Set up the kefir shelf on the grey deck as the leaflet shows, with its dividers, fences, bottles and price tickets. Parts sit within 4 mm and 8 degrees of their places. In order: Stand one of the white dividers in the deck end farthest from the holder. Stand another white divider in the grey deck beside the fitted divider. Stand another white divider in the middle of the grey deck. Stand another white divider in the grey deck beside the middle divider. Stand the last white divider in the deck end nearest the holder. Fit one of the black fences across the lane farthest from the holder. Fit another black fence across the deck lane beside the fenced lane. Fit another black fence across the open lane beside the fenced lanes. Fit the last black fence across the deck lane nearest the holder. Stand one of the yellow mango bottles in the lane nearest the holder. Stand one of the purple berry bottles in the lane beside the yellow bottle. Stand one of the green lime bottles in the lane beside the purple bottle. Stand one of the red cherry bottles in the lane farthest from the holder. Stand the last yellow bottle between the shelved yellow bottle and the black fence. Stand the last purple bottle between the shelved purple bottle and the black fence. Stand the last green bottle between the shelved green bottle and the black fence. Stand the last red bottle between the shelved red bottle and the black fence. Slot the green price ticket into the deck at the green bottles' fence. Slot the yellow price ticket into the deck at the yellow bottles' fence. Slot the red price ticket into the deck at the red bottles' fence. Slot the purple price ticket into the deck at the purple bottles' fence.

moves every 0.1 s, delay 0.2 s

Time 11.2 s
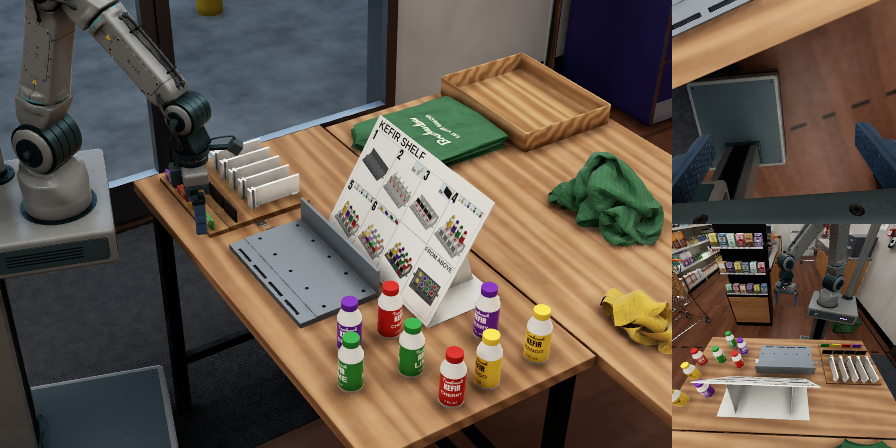C535 R434801681500600500524500403110e372691717

hold
R502498506
R504495515500500500488
R508498529500498500500
R511507541500496500491
R514515548500495500500
R515520549500495500492
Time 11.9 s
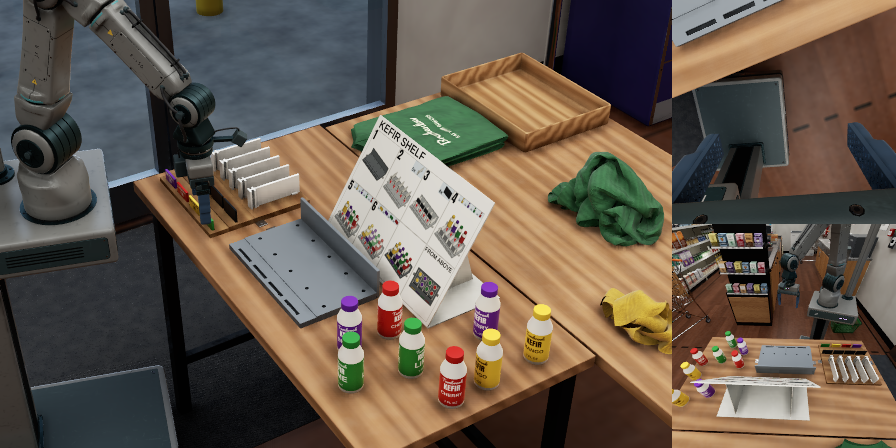C535 R436800689500600500525500403089e371690718

R514521550500495500500
R513522550500496500491
R514521550501496500500
R514521549501496500492
R514521549500496500500
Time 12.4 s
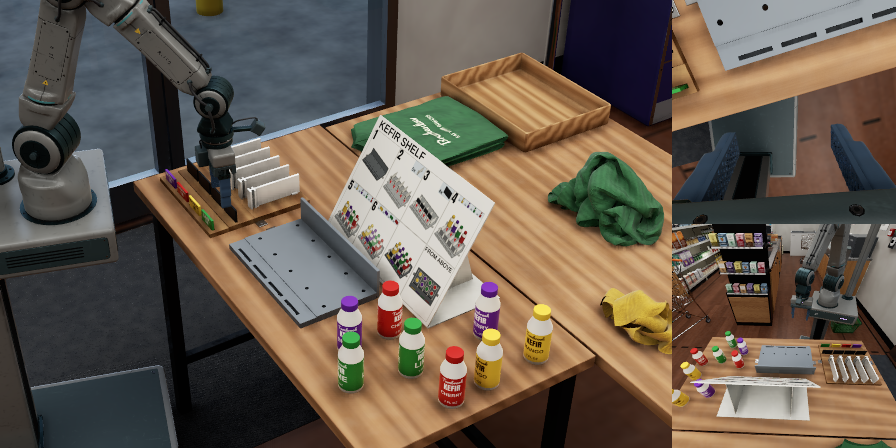C535 R444810714500600499533499406072e379692722

R514522550500495500491
R514522550500495499500
R514522549501496500492
R514521549501496500500
R514521550500496500491
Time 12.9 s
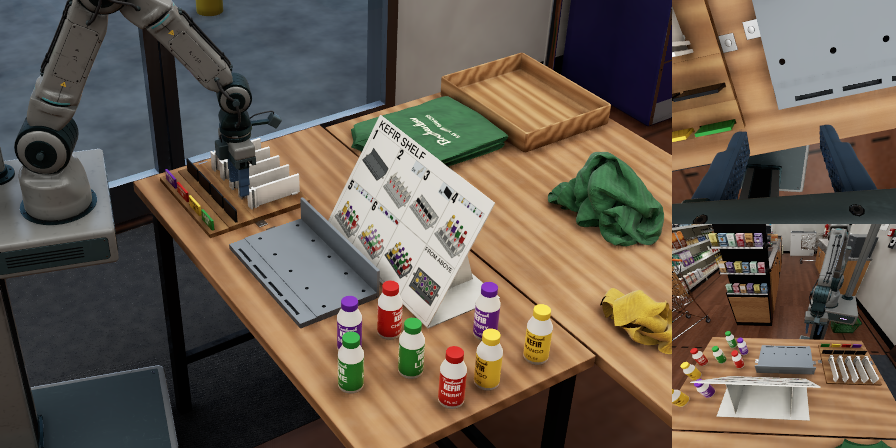C535 R452821739500600499540499409047e392697728

R514521550500495499500
R514522549500495499490
R514523547501496500500
R513524546500496500500
R511523538500496500500
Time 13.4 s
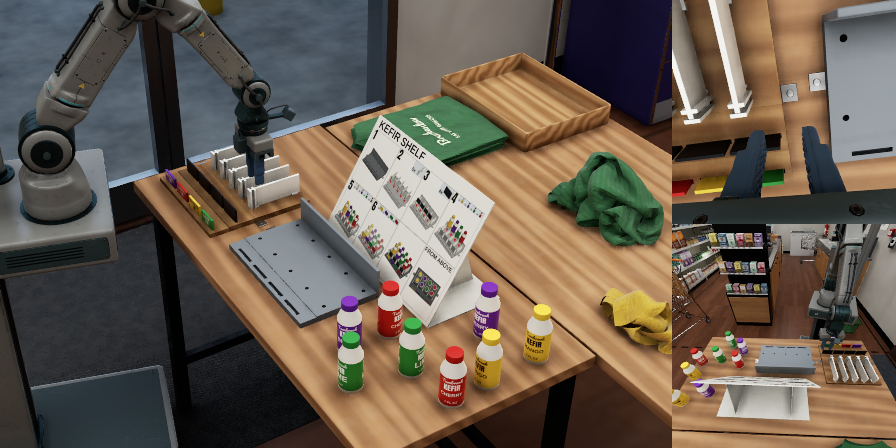C535 R459832765500600499547500412028e406706740

R507521527
R504515514
hold
hold
hold
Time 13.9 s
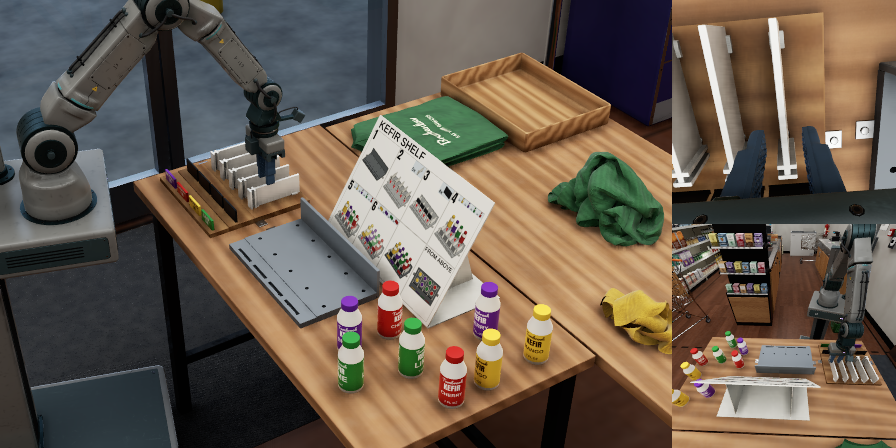C535 R464842779500600499551500414028e415716751

hold
R500500500
R500501500
R501507501
R502514501501500500500
R501521501
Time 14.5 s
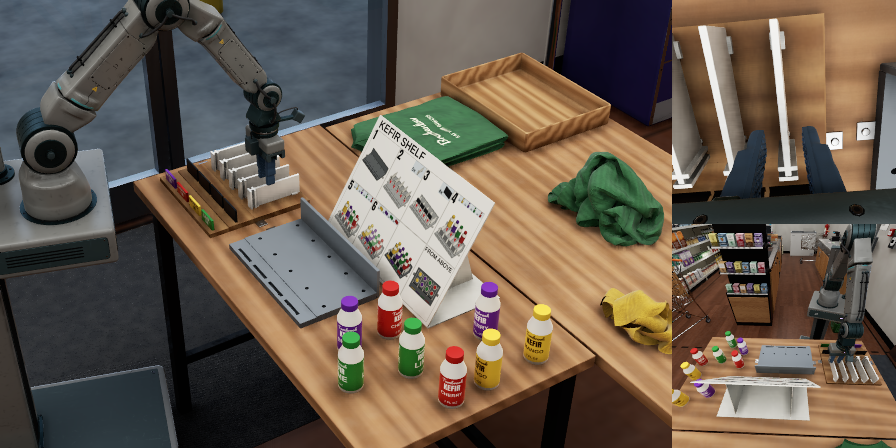C535 R464843779500600500551500414028e416716751

R500522500
R500517500
R500510500
hold
R500501499
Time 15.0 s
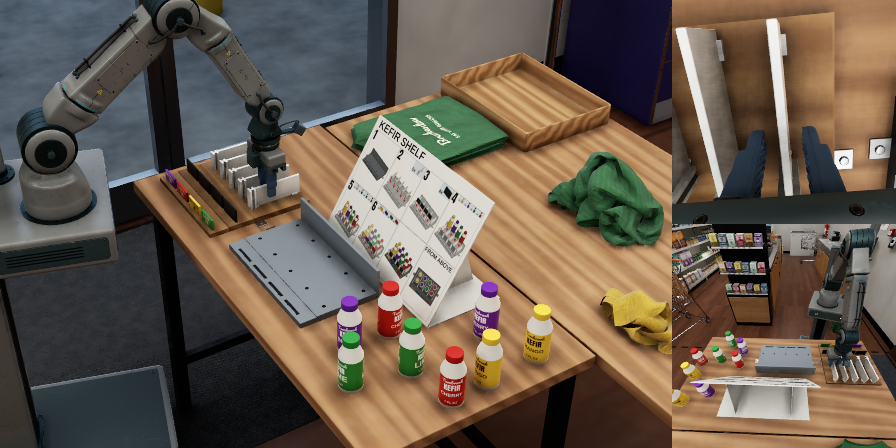C535 R464852780500600501551501414028e420722753

R500500499500500499472
hold
R500499500500500500500
hold
hold
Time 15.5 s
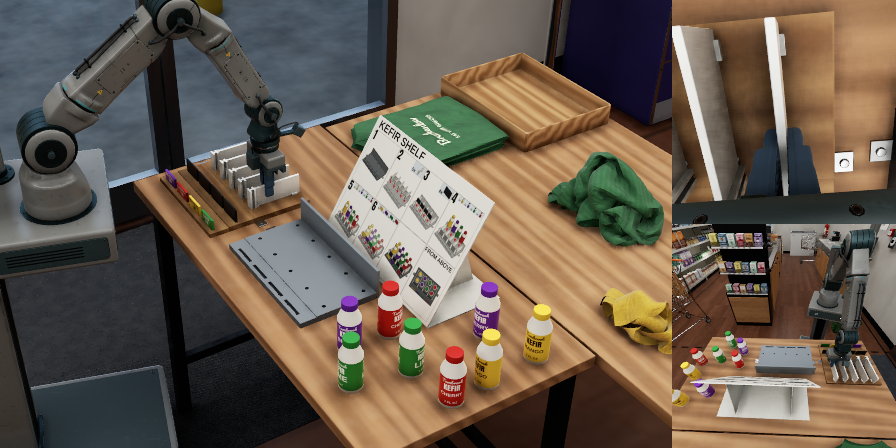C535 R464852779501600501551500414005e420722753

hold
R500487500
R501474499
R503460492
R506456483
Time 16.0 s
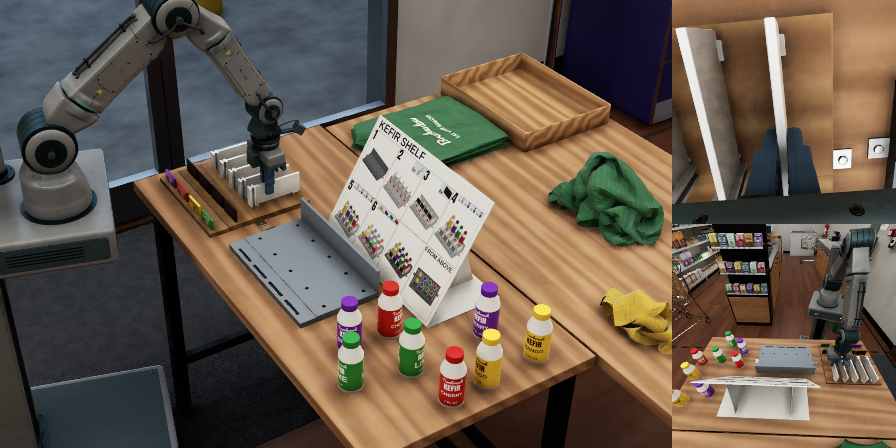C535 R464849779500600501551500414005e420721753

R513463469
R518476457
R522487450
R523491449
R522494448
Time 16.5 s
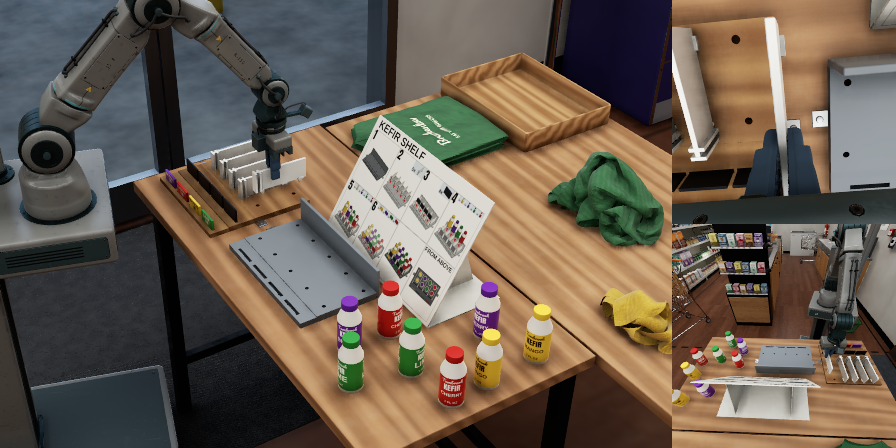C535 R470832765500600501551501414005e413711742

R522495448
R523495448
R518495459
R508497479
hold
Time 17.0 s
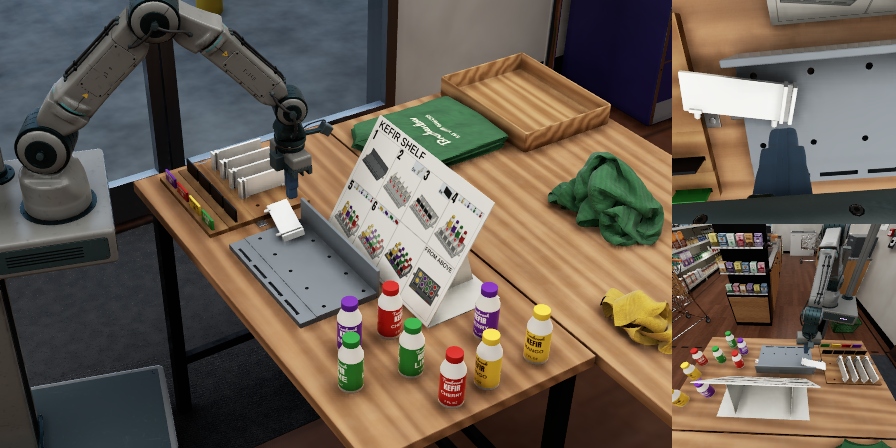C535 R481829739500600501551501414000e416712728

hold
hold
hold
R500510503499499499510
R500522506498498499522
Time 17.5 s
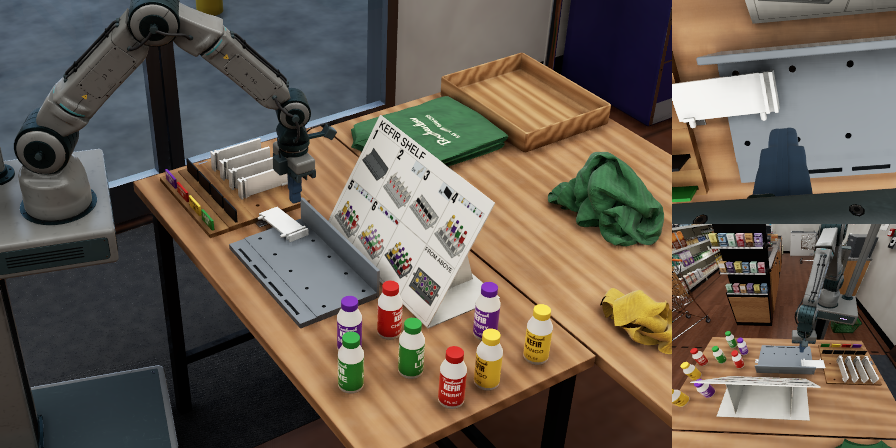C535 R482829736500600501551500414000e416712725

R500537510497497498500
R500543510496496498504
R499539509496497498500
R500529506
R500515504499499499500
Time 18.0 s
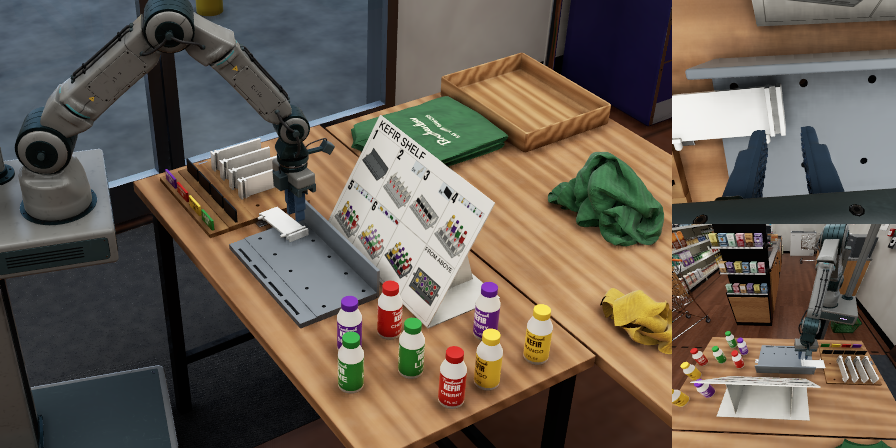C535 R482844740502600496555495417026e422718730

hold
hold
hold
R500504499501500499500
R500508499
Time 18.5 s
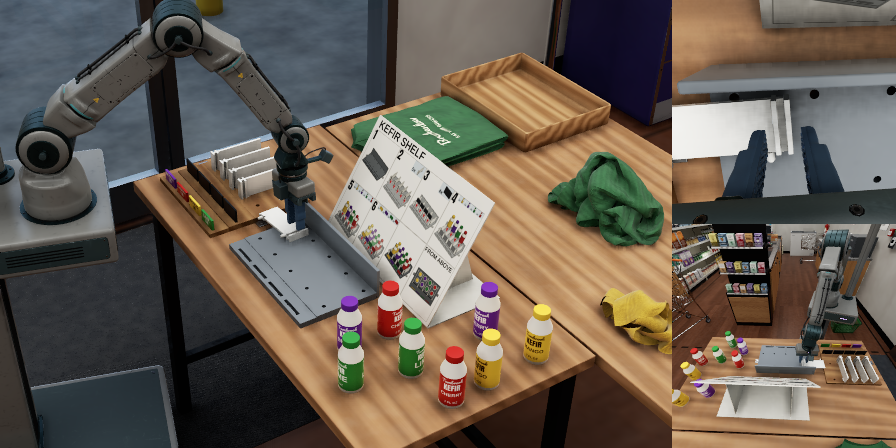C535 R482849741504600494556493417026e425723734

R500512500
R500513500
R500510500
R500505500
hold
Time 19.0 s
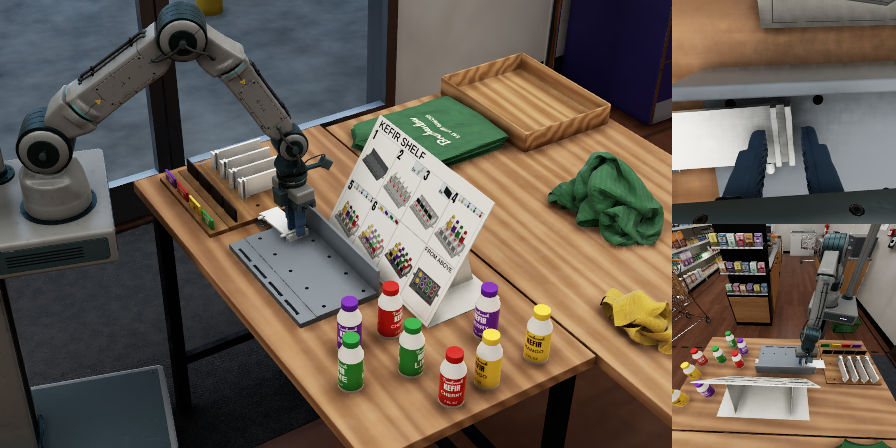C535 R482854741504600495556493417026e427725734

hold
R500501500500500500474
hold
hold
hold
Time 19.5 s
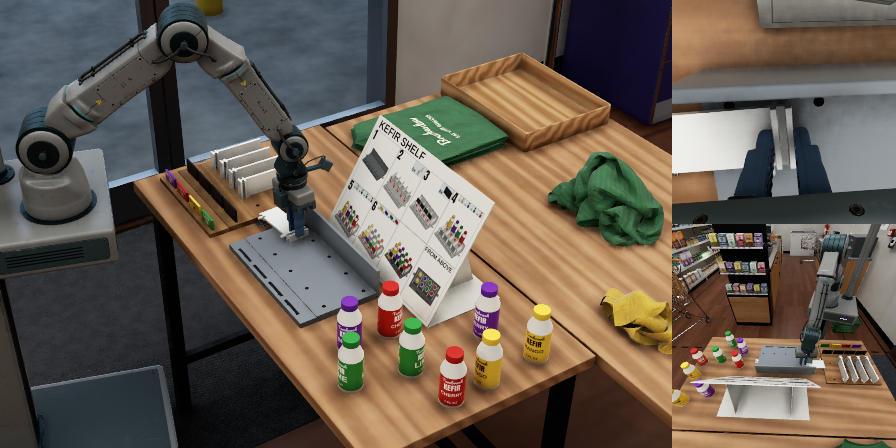C535 R482855741505600495556493417015e428726734

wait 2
R499493499
R498484498
R497475496
R495472494500501500500
R495477493500503500500
R494484492500506500500
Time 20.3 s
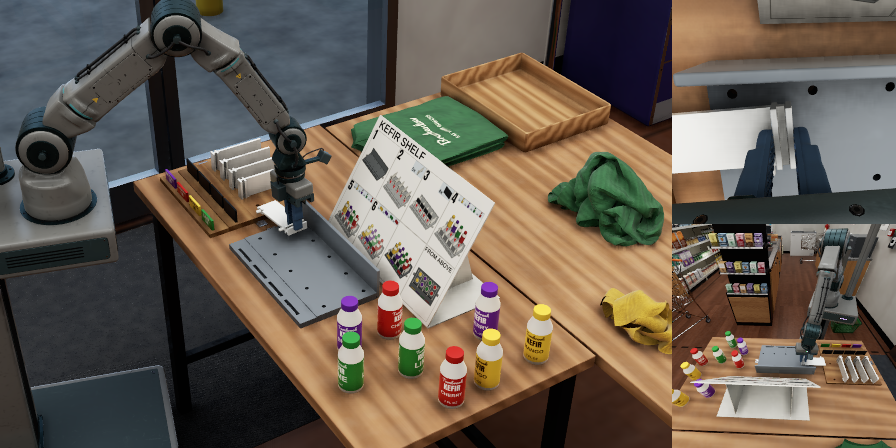C535 R481848740505600495556493417015e425722733

R495490493501511500500
R496492493501515500500
R495493493501518500500
R495494493501518500500
R494494493501518500500
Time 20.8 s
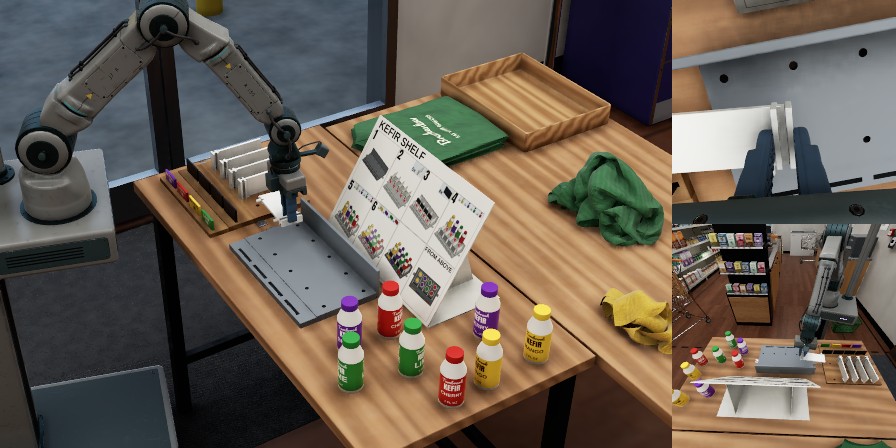C535 R478841736504600495540494409015e420716731

R494495493501517501500
R494496493501517501500
R494497493501516500500
R494497492501516500500
R494497492501516500500
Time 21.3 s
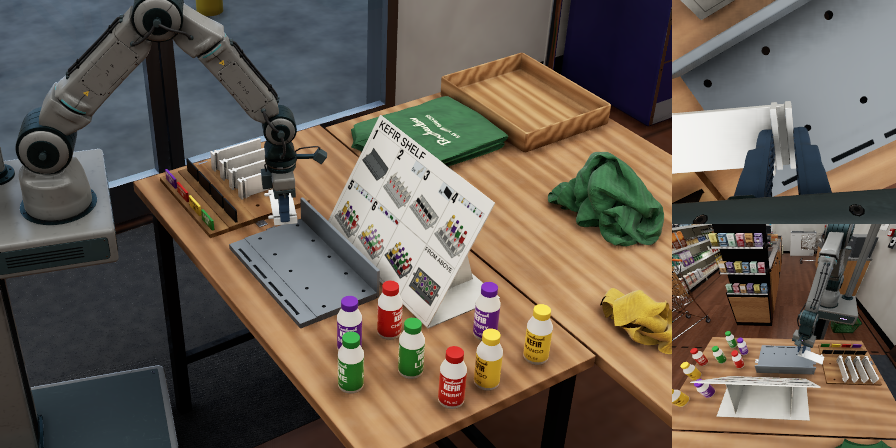C535 R475838733502600496510496401015e417713732

R494498492501515500500
R494498491501514500500
R494498491501515500500
R494499491501516500500
R493500492500516500500
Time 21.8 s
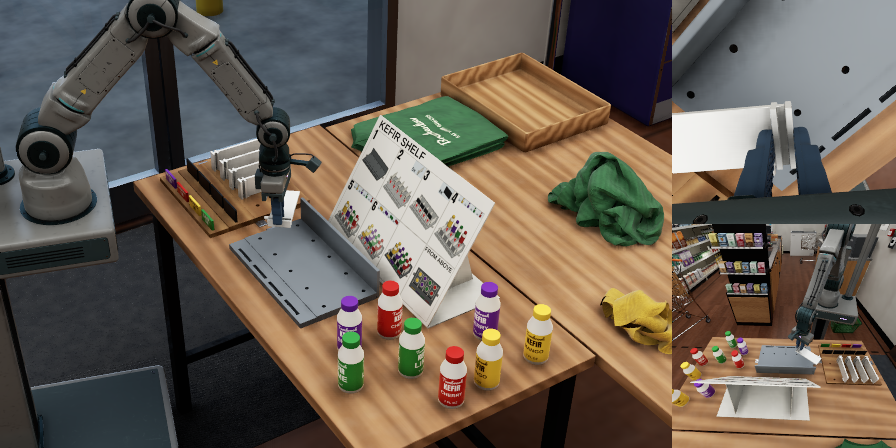C535 R472837729502600497484498401015e415712732

R493501492500516500500
R494501492501517500500
R494502492502518500500
R494503492501519500500
R494503492501520500500
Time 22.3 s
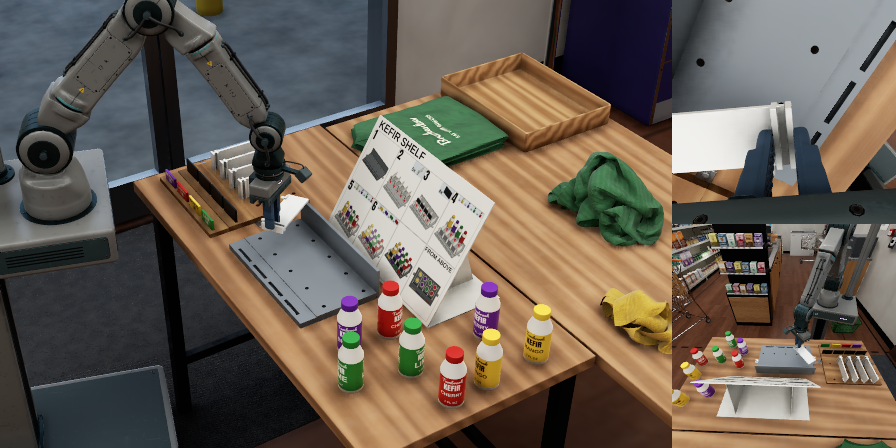C535 R469837725501600498455499411015e414710732

R495504494501520500500
R495506493501519500500
R494510493501513500500
R494514493500507500500
R494520493500503500500
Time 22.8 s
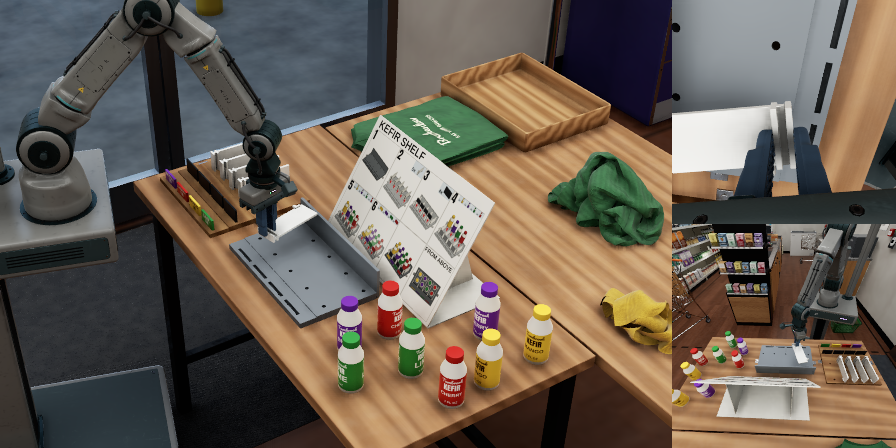C535 R466840721501600500428500430015e414711732

R495525493
R497525495
R499519498
R499510500
hold
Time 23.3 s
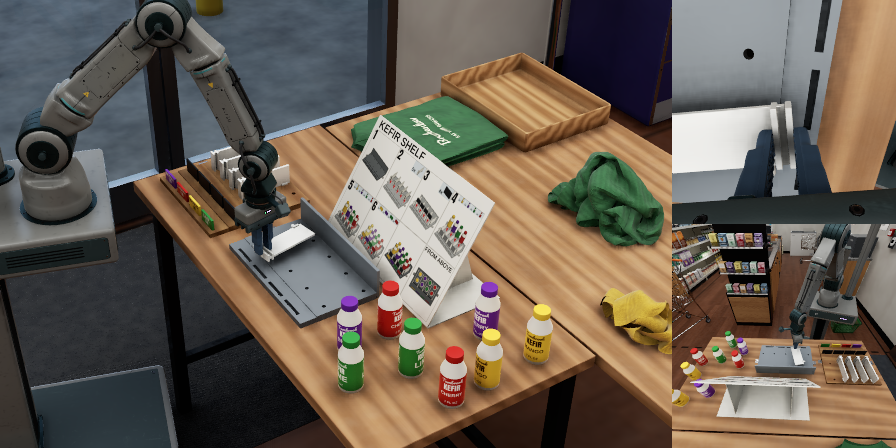C535 R464851718500600500425500434015e420716730

R500500500
hold
R500500500
R500503500
R500506500
R501506500
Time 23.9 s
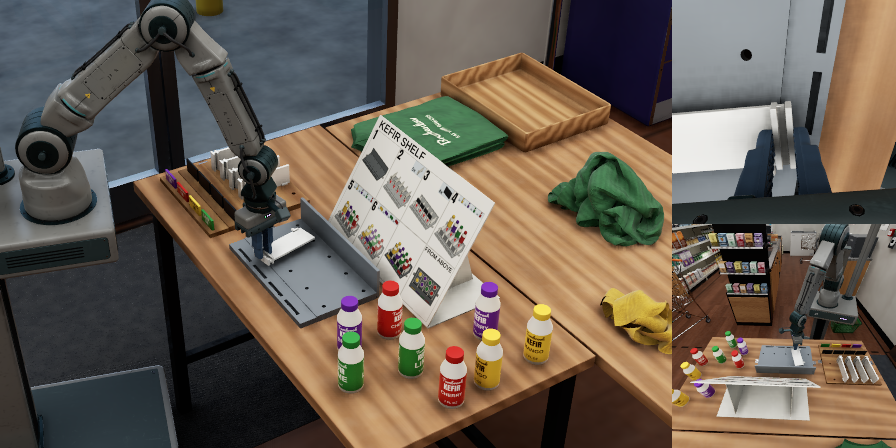C535 R464853718501600500425501433015e421718729

R501504500
hold
hold
R500500500500500500511
hold
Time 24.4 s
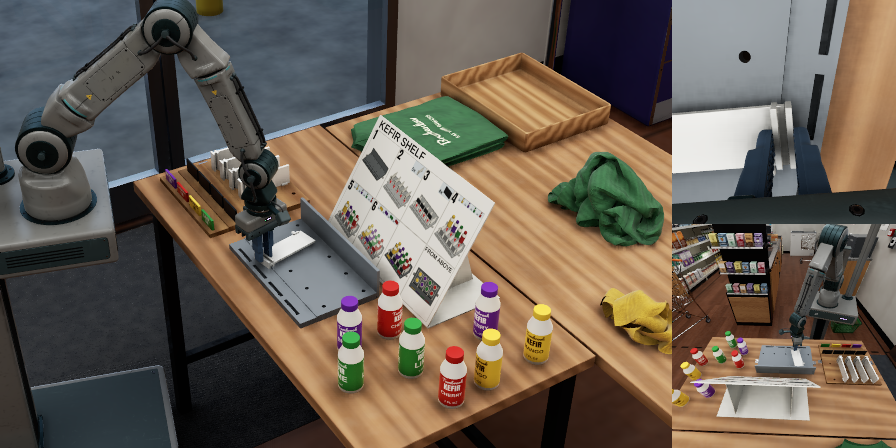C535 R464855718501600500425501433015e423719729

hold
hold
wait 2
R500495500
R501490499
R501490498503500502500
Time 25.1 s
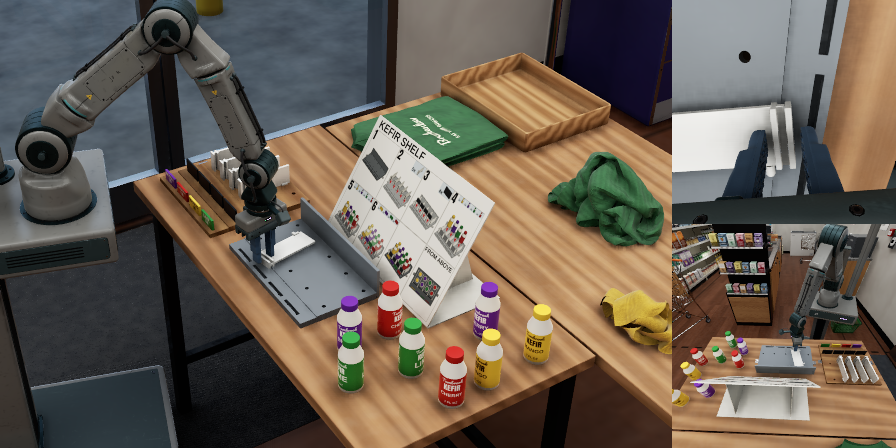C535 R464855718501600500425501433026e423719729

R501493498506500505500
R501495499510500509500
R500496501512500512500
R499497501514500514500
R499498501515500514500
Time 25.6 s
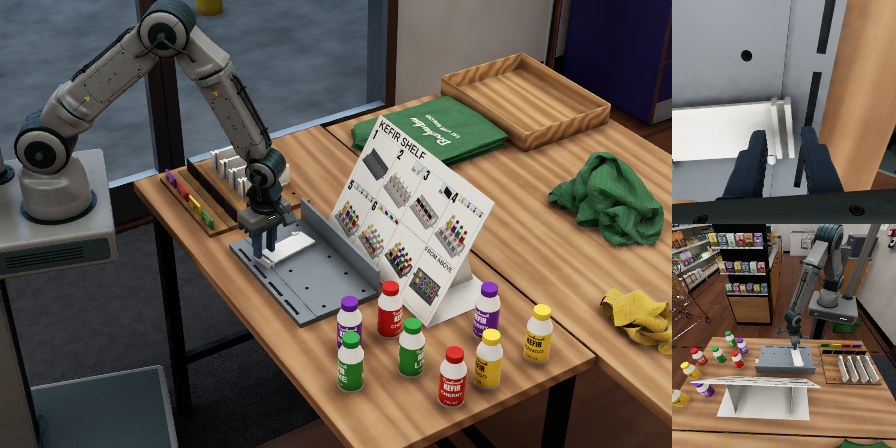C535 R464851717492599510425501433026e422718724

R500498500515500514500
R500498500514500514500
R501498500514500513500
R501497500514500513500
R500497499514501513500
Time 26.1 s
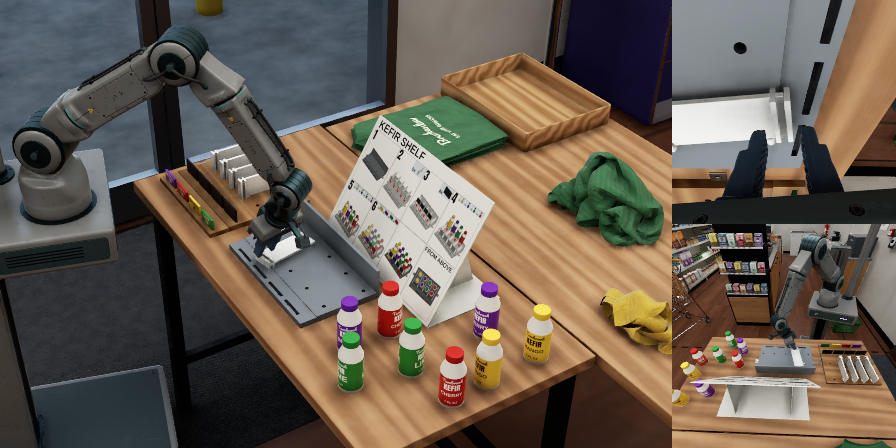C535 R464849718469589534426499433026e428728712

R500498499514501514500
R500498500514500514500
R501497501515500514500
R500497500515500513500
R500497500514500513500
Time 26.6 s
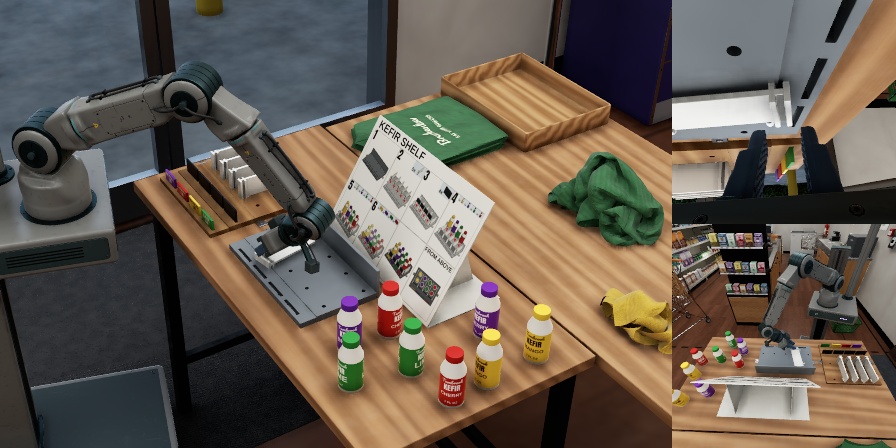C535 R464848717451568554426499433026e435742702

R501500499509500509500
R503502498504500505500
R502502498
hold
hold
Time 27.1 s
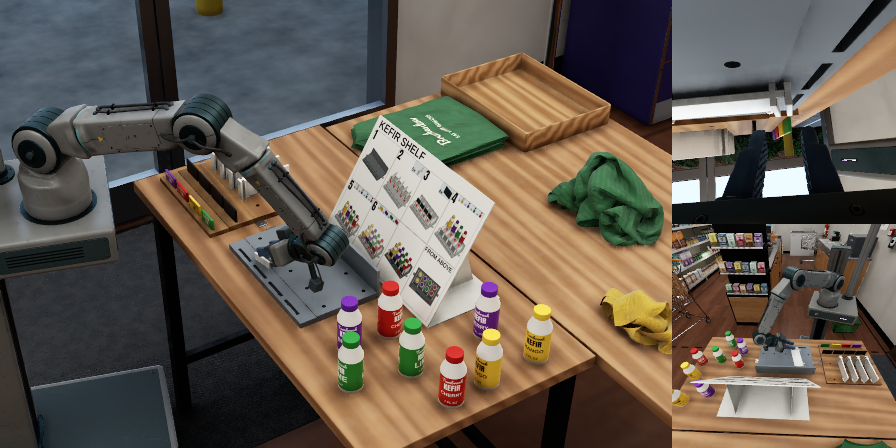C535 R465847717441550564426498433026e439757697

hold
R499504500501501500500
R499508500
R499511500
R500511500
R500508500
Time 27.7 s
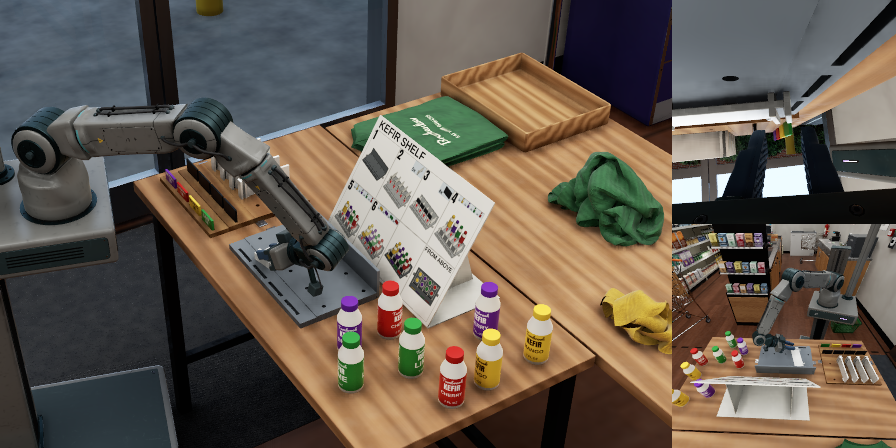C535 R465850716442549565425499434026e439759696

R500505500
hold
hold
R499501500500500500474
hold
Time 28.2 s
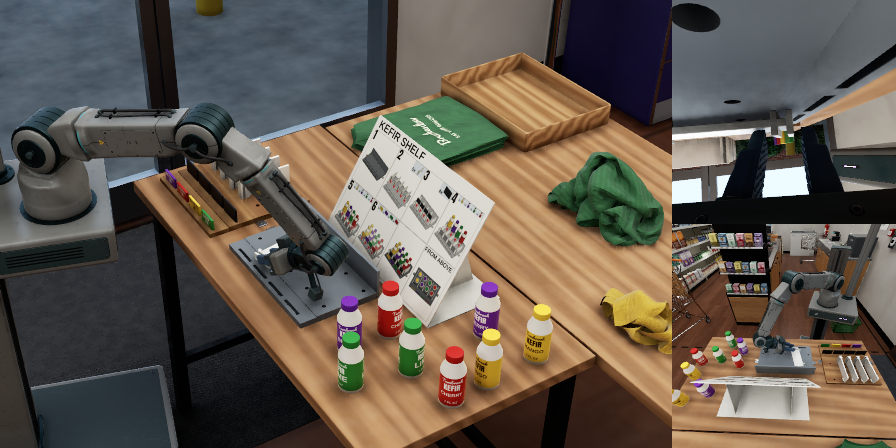C535 R465852716442549565425499434026e440762696

hold
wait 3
R500492500
R500483500
R502476498
R503476496499500499500
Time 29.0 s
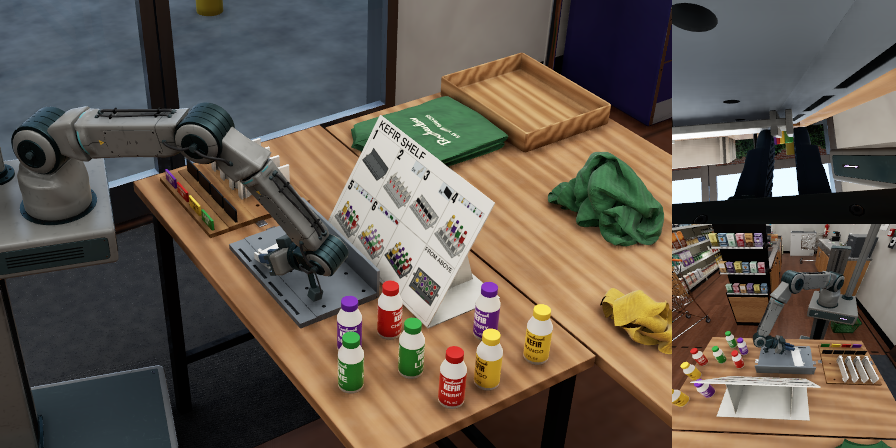C535 R465852716442549565425499434015e439761696

R505482493495500496500
R506488492491501493500
R507492491488501490500
R508494490487501490500
R509494489487501490500
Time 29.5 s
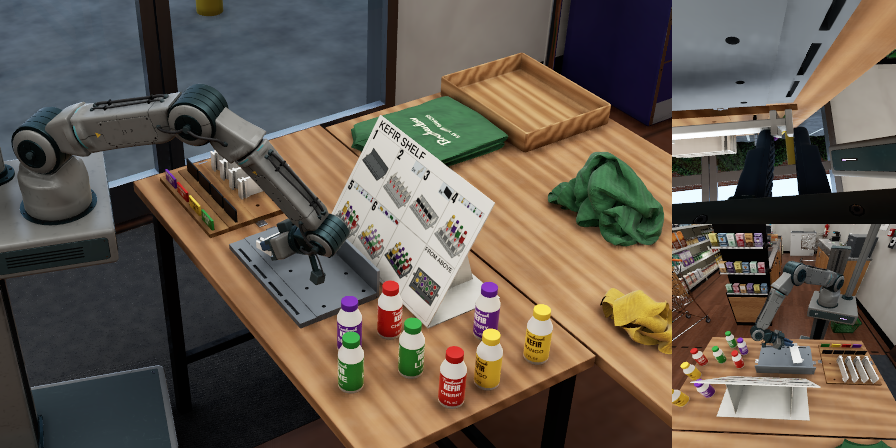C535 R467842714445556562425498434015e437750697

R509495488487502490500
R509495488488502490500
R509495488488501491500
R510496488488501491500
R510495488488501491500
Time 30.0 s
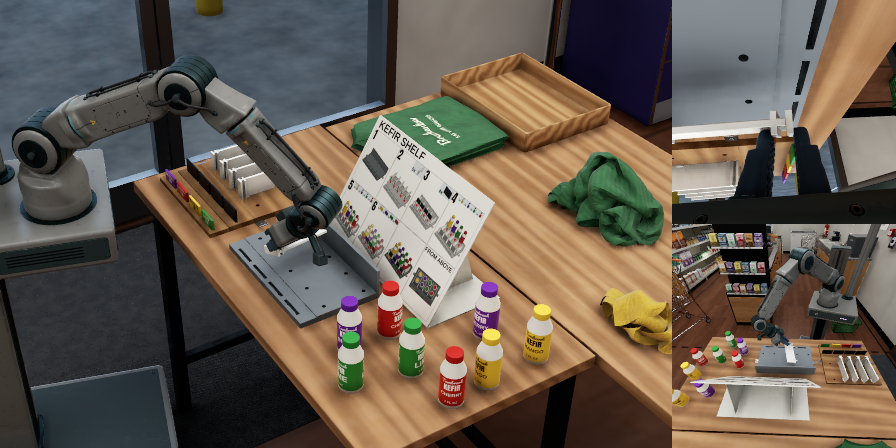C535 R471839708458577548422497437015e432737702

R509495488488502491500
R510494488488501490500
R509495488488501490500
R510494487488501491500
R510494488488502491500
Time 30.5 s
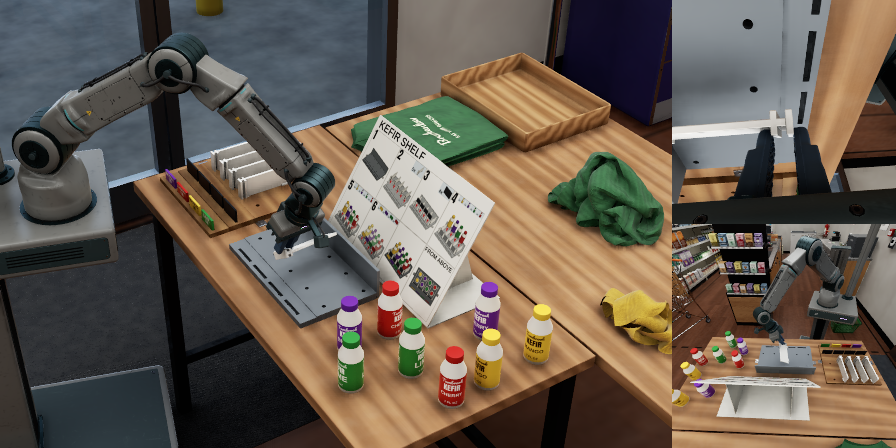C535 R476837702472591530420496440015e428728708

R510494488488502491500
R509493488488501490500
R509493487488501491500
R509493487488501491500
R510493488488501491500
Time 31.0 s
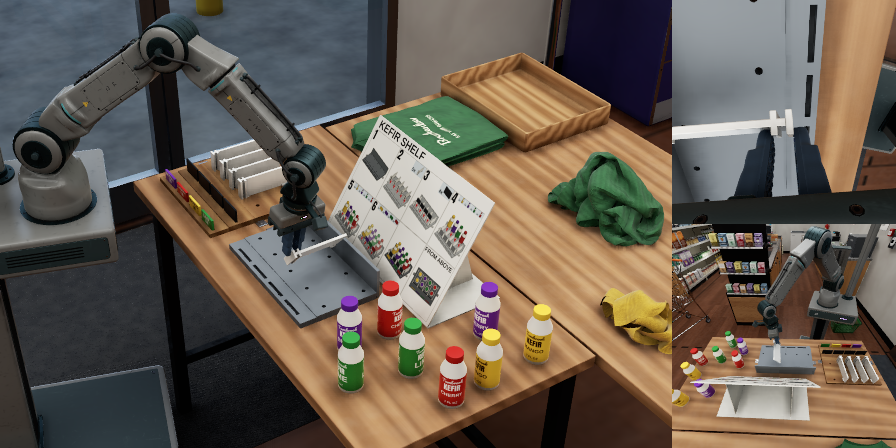C535 R481834696488599510418496443015e423721715

R510493488488501490500
R510492487488502490500
R510492487488502491500
R509493487487502491500
R510493487486501490500
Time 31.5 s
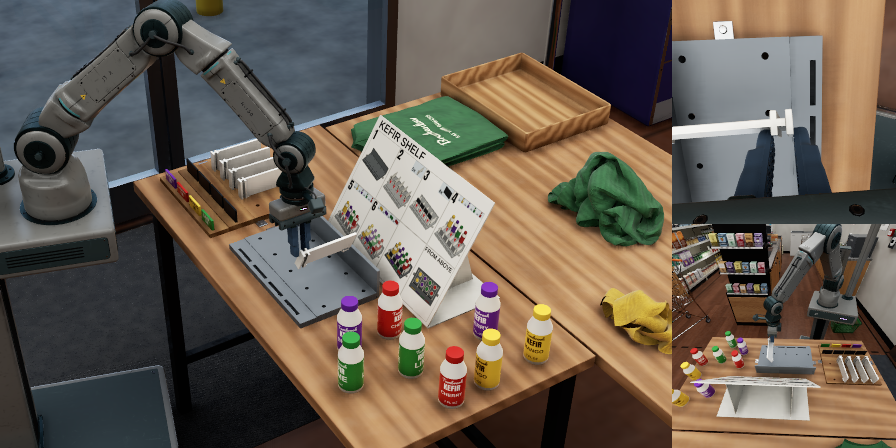C535 R485830689504599489416498445015e420717722

R510494487485501489500
R510496487485502488500
R509500488485502489500
R507510490490501493500
R505521493
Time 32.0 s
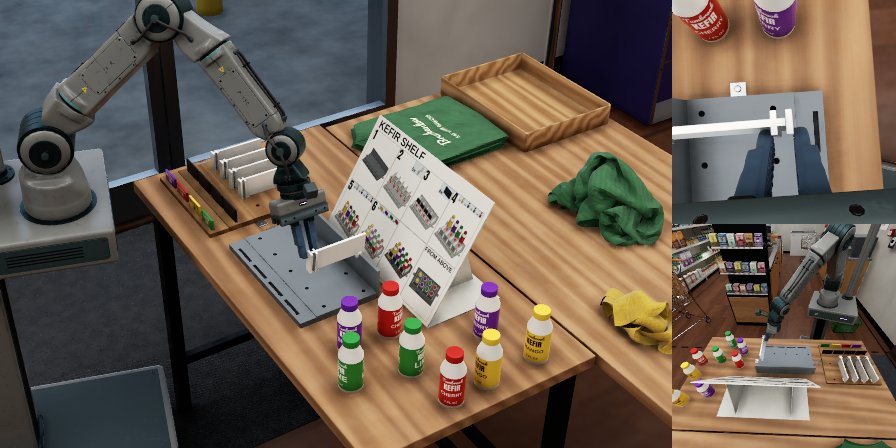C535 R490828682521592465414500448015e420716735

R502532496
R501536499
R500531501
R500522500
R500511500
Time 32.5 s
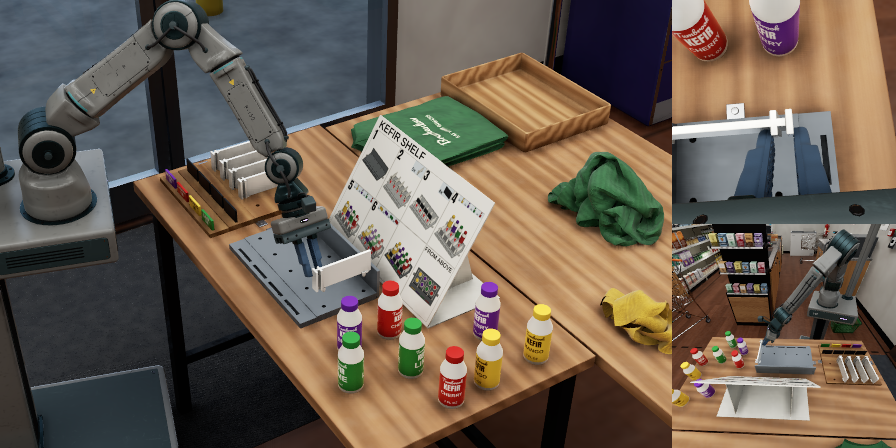C535 R493839680526587457414500449015e427726741

hold
hold
hold
R499503500501500500500
R499507500
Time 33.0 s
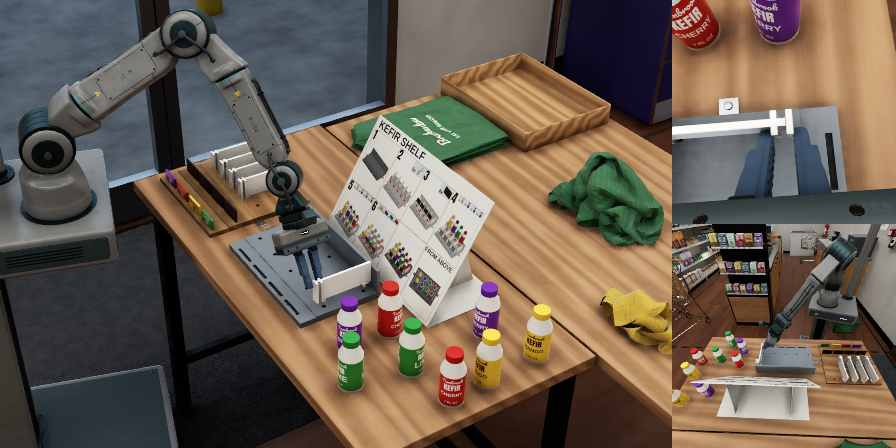C535 R493845680526587457414500449015e430730741

R499509499
R500509500
R500509500
R500509500
hold
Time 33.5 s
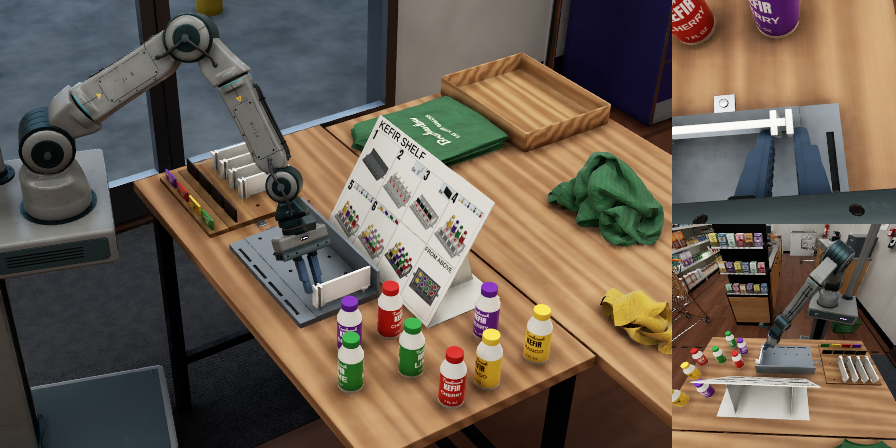C535 R492849680526587458414501449015e431731740

R500502500
hold
hold
R500501500501500501510
R500501500501500501509
R500500499500500500500
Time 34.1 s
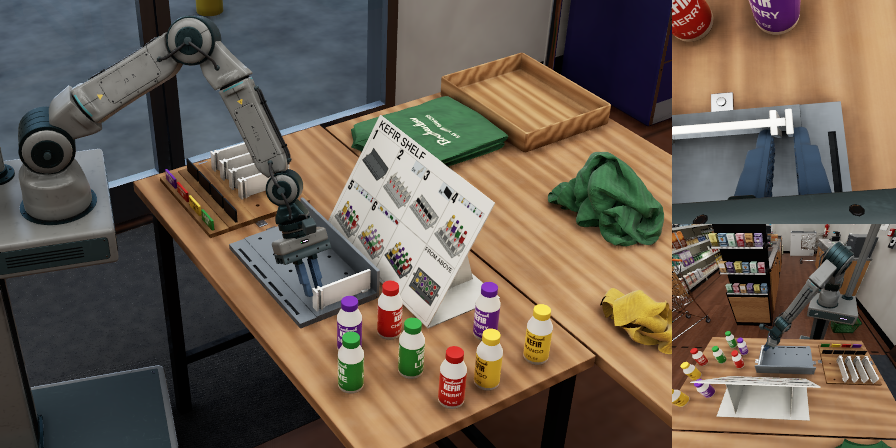C535 R492850680526587458414501449019e432733741

hold
hold
hold
R500486500
R499473502500499500500
